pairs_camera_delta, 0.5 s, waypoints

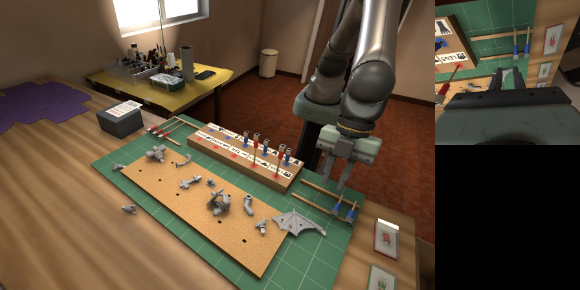R 267 85 525, -12 91 39, 77 33 -54, 22. Base. Camera 491, 0 -79 -61

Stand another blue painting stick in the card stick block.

position x=+17 y=+54 z=+9 rotation rx=+10.1 ry=+2.1 rz=-4.3 | base forward=+0 left=+0 turn_left=+0.0
